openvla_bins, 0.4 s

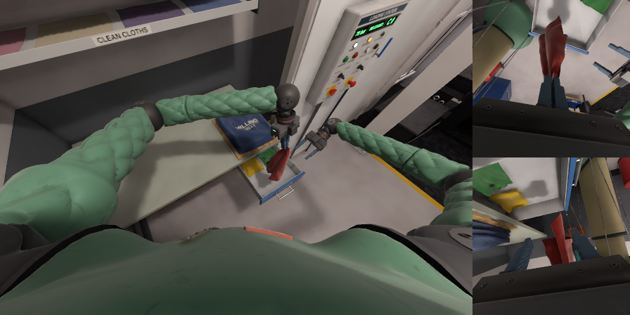R 371 -29 889, -71 66 23, 53 72 -45, 70. L 205 -51 665, 19 71 68, 80 -52 31, 3. Base. Head 0 58. Camera 1665, 0 -52 -85

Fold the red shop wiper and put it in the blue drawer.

128 128 128 128 128 128 162 128 128 128 128 128 128 8 128 128 128 128 128
